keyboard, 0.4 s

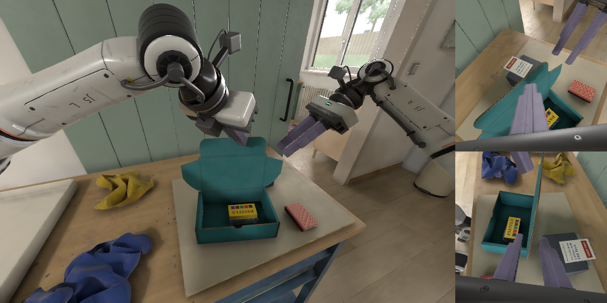R 164 228 405, -70 71 -6, -9 -1 100, 30. L 34 179 361, 37 72 59, 85 0 -53, 0. Base. Camera 451, 0 51 86, 100 0 0

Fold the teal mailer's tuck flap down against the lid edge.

L> a9 r19 w38 e15
